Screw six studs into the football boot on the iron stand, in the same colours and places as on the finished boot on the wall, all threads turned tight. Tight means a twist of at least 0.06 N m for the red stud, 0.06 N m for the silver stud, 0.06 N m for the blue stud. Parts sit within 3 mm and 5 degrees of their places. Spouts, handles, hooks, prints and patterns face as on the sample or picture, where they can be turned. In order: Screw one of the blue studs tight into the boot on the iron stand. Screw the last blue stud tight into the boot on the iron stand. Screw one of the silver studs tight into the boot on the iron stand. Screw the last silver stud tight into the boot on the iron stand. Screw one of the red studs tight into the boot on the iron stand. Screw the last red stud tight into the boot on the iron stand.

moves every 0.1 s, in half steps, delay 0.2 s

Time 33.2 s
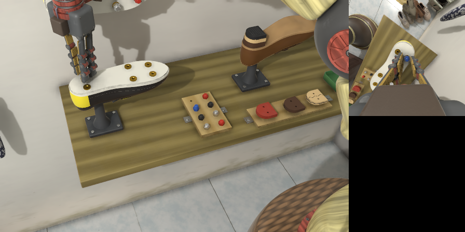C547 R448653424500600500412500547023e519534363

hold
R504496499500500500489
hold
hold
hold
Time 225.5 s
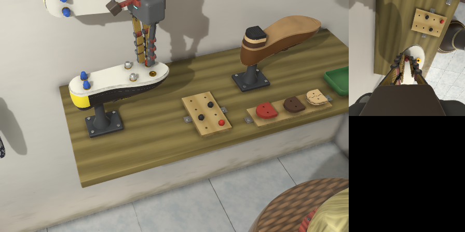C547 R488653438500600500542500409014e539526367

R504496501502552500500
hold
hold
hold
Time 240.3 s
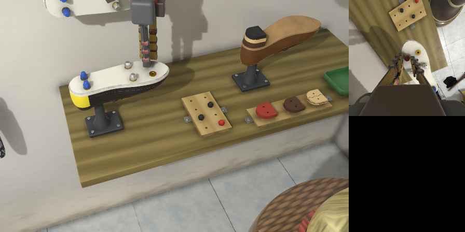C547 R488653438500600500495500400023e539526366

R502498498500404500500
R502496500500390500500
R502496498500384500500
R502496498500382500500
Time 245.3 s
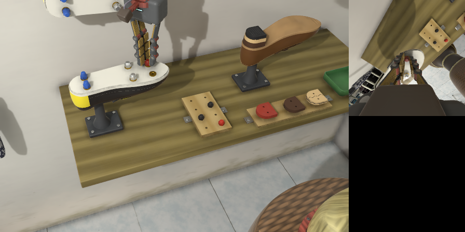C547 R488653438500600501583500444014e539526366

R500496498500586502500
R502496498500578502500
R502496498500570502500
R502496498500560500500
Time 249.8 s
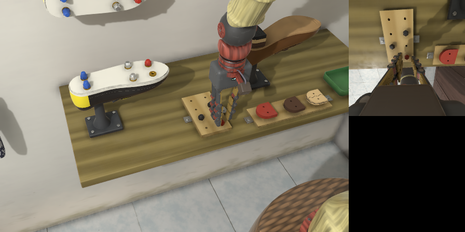C547 R538690421499600500594501535026e557531371

R502504498
hold
hold
R500496498500502500483
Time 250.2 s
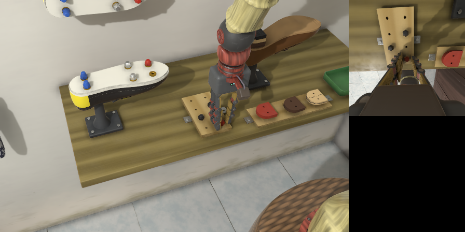C547 R538692421499600500594501535026e557532372

hold
hold
R502498498
hold
hold
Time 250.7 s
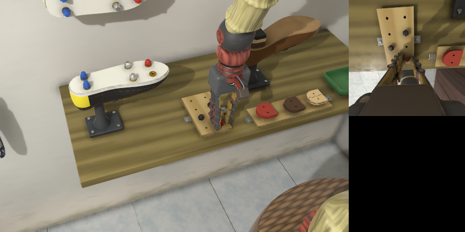C547 R538692421499600500594501534025e557532372

hold
hold
hold
hold
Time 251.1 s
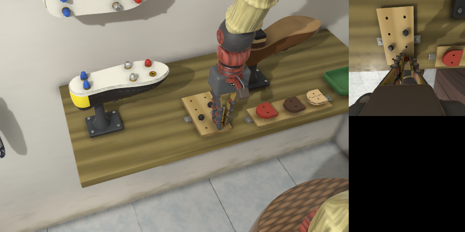C547 R538693421499600500594501534015e557532372

hold
hold
R502484500
R502468500500496500500
R500444500502482500500
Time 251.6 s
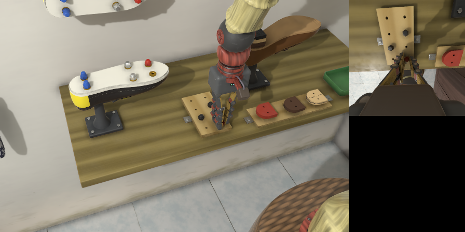C547 R538692421499600500594501534015e557532372

R498426498500464500500
R494408499500440500500
R490402500500420498500
R481400503500404498500
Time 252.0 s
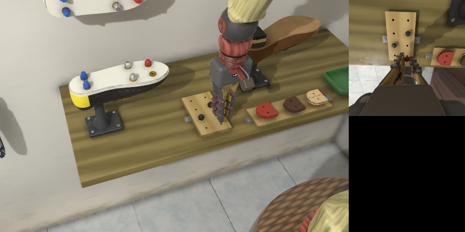C547 R538683421499600501589500545015e559526366

R473402503498394498500
R462406507498392500500
R454412508498392500500
R441420509500392500500
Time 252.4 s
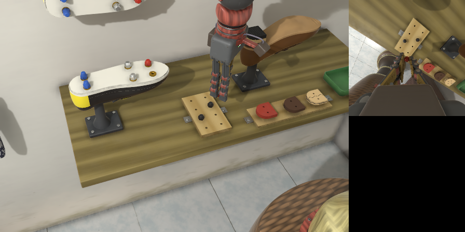C547 R534663421500600501545500590015e561517356

R431426512500392500500
R422440512500392500500
R416452515500392502500
R410468516500392502500
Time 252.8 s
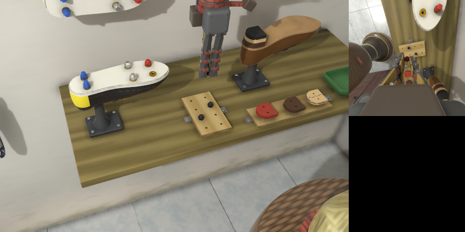C547 R523647423500600500470500595015e559512350

R408480515500394502500
R416496513500404502500
R431508510502420502500
R450514507502440502500
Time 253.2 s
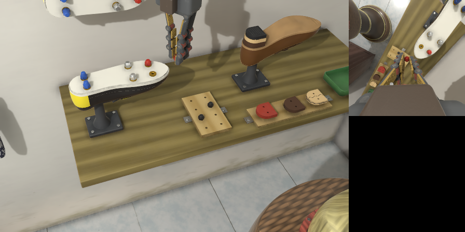C547 R504640427501600499413501548015e552514353

R469514504502460502500
R483510503502480502500
R496508501500492502500
R500504500
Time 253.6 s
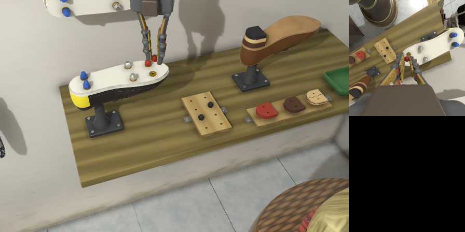C547 R492643429501600500400501503015e545518357

hold
hold
R504498499
hold
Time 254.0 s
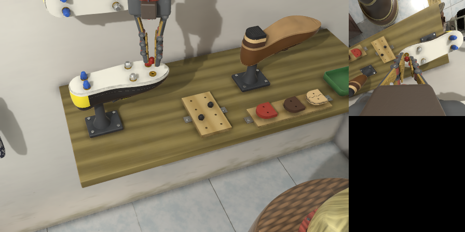C547 R491645429500600499400500501015e544519358

hold
R504510501
R504524501
R504532499
R502528498
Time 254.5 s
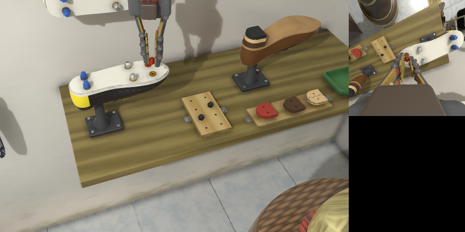C547 R491646429500600499400500501015e544519358

R502520498
R502510498
R504504499
R504502499
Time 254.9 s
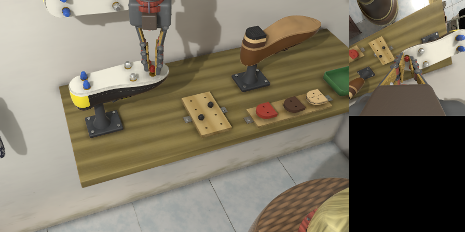C547 R491652429500600499400500501015e542522361

hold
hold
R504500499500536500500
R504500499500572500500
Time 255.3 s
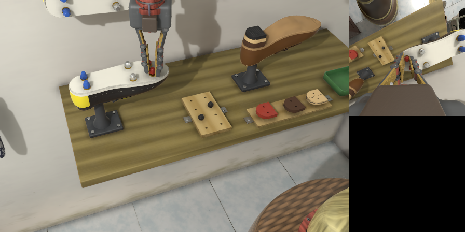C547 R491653429500600499400500501015e542522361

R504500499500600500500
R504500499500612500500
R504500499498618500500
R502500498498618500500
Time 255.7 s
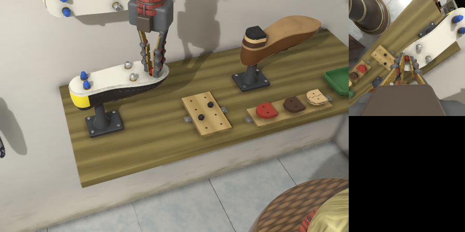C547 R491653429500600500414500551015e542522361

R502500498498618500500
R502500498500620500500
R502500498500620500500
R502500498500620502500
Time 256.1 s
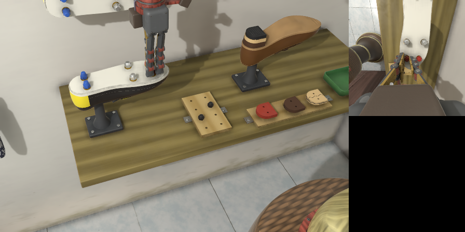C547 R491653429500600500469500595015e542522361

R502500498500620502500
R502500500500620502500
R502500500498620502500
R502500500498618502500
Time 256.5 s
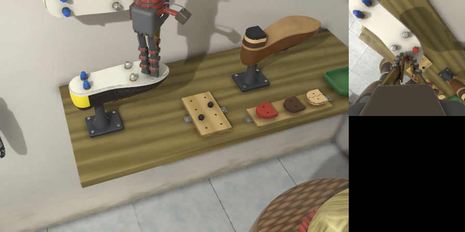C547 R491653429500600500550500587015e542522360

R502500500500608502500
R502500500500592500500
R502500500500556500500
hold
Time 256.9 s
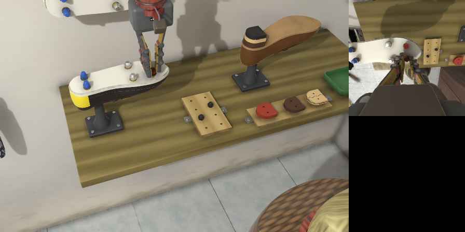C547 R491653429500600500597500524015e542522361

hold
R502500500500502502500
hold
hold
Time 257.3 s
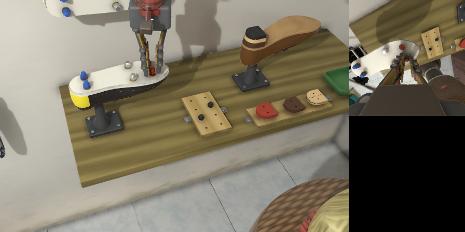C547 R491653429500600500600500500015e542522361

R502496498
hold
hold
hold
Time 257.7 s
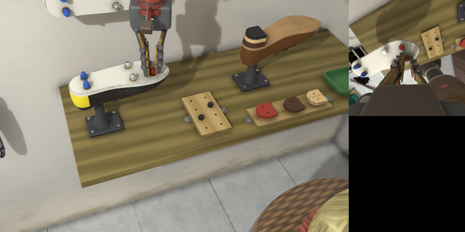C547 R491653429500600500600500499015e542522361

R502496498500500500510
R502496498500500500508
hold
hold
hold
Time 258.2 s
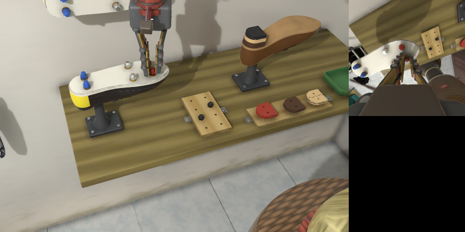C547 R491653429500600500600500499015e542522360

hold
R504498501500498500500
R504498501502468500500
R504498501502430500500
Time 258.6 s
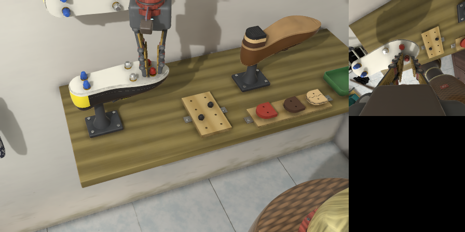C547 R491653429500600500600500499023e542522360

R502496498502402500500
R502496498500390500500
R502494498500384500500
R502494500500382500500
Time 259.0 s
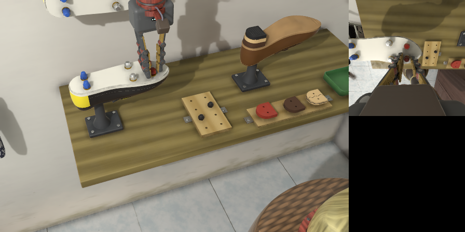C547 R491653429500600500582500557023e542522360

R502494498502380500500
R504496499502380500500
R504496499500382500500
R502496498500382500500
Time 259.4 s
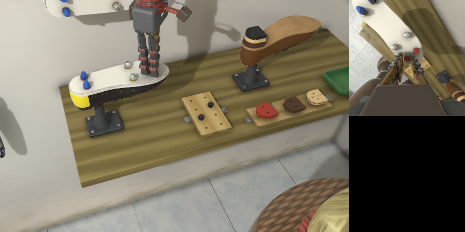C547 R491653429499600500523500597023e543522360

R502498498502382500500
R502498498502382500500
R504496499502382500500
R502496498500382500500
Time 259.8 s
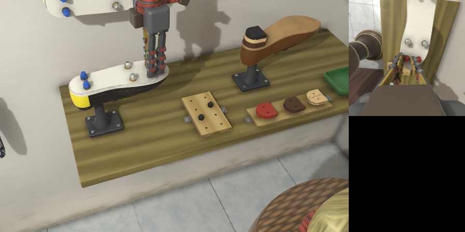C547 R491653429500600499444500583023e542522361

R502496498500388500500
R502496500502398500500
R502496500502432500500
R504496499500470500500
